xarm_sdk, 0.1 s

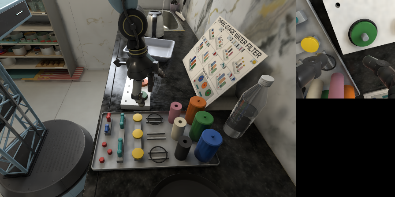R 671 -144 83, 15 -4 -99, 46 89 3, 63, tips 0 -44 176, 30 125 157, 0 42 178, -30 125 157. Base. Camera 618 -618 516, 9 72 -69, 99 -10 3
arm.set_servo_cartesian([670.8, -144.2, 83.4, 178.1, 8.8, 152.2])
arm.set_gripper_position(354)
arm.move_thumb(0.0, -44.5, 175.9)
arm.move_index(30.3, 124.8, 156.7)
arm.move_middle(0.0, 42.2, 178.3)
arm.move_ring(-30.3, 124.8, 156.7)
base.move(0.0, 0.0, 0.0)

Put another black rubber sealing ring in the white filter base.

arm.set_servo_cartesian([689.7, -185.3, 72.4, 178.4, 10.9, 138.3])
arm.set_gripper_position(356)
arm.move_thumb(0.0, -44.4, 176.1)
arm.move_index(30.3, 124.8, 156.9)
arm.move_middle(0.0, 42.1, 178.5)
arm.move_ring(-30.3, 124.8, 156.9)
base.move(-0.1, 0.0, 0.0)
